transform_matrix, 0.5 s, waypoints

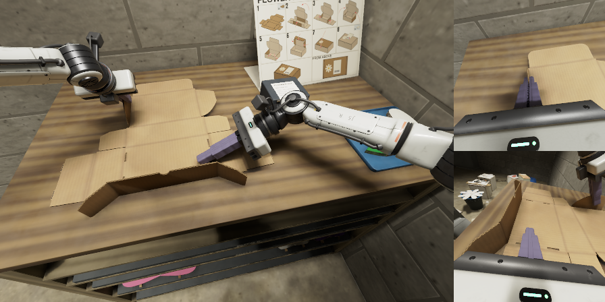R 479 40 839, -16 86 -48, 98 19 2, 0. L 702 282 875, 65 11 -75, 17 -99 0, 2. Base. Head -3 50. Camera 145 -4 1263, 64 -3 -76, -5 -100 0
right matrix: -0.105 0.982 -0.157 0.479 0.472 0.188 0.861 0.040 0.875 0.017 -0.484 0.839; gripper: 0.000
left matrix: 0.738 0.172 0.652 0.702 0.131 -0.985 0.112 0.282 0.662 0.003 -0.750 0.875; gripper: 0.002
base: 0.000 0.000 0.000
head: -0.053 0.873

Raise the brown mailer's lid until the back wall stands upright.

right matrix: -0.101 0.981 -0.165 0.474 0.522 0.193 0.831 0.036 0.847 -0.002 -0.532 0.812
left matrix: 0.646 0.166 0.745 0.649 0.113 -0.986 0.123 0.272 0.755 0.005 -0.655 0.944; gripper: 0.001
head: -0.051 0.872
